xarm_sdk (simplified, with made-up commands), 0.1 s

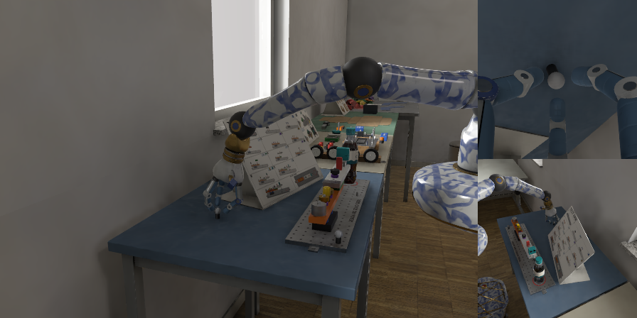R 740 131 41, 31 0 -95, 95 1 31, 32, tips 0 -24 146, 21 12 146, -21 12 146. Base. Camera 254 1120 445, 38 -89 -24, -92 -39 -2
arm.set_servo_cartesian([739.5, 131.5, 40.7, 162.0, 0.0, 90.5])
arm.set_gripper_position(193)
arm.move_thumb(0.0, -24.0, 146.5)
arm.move_index(21.1, 12.0, 146.1)
arm.move_middle(-20.7, 12.4, 146.2)
base.move(0.0, 0.0, 0.0)

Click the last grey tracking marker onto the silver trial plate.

arm.set_servo_cartesian([742.7, 131.8, 31.4, 161.8, -0.1, 90.5])
arm.move_thumb(0.0, -24.2, 146.6)
arm.move_index(21.3, 12.0, 146.1)
arm.move_middle(-20.8, 12.4, 146.2)
